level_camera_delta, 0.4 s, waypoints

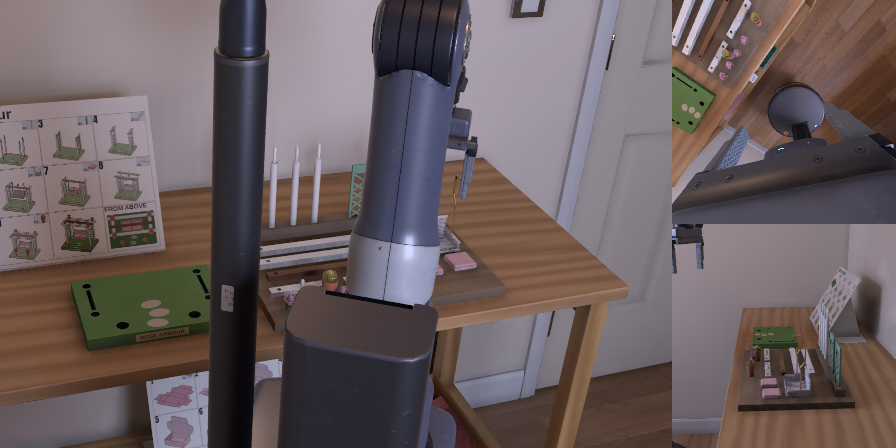R 181 667 1335, 0 100 1, 98 0 -20, 110. Base. Camera 1021, 4 49 87, 100 -8 0

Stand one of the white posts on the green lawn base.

R499500500 B576455640
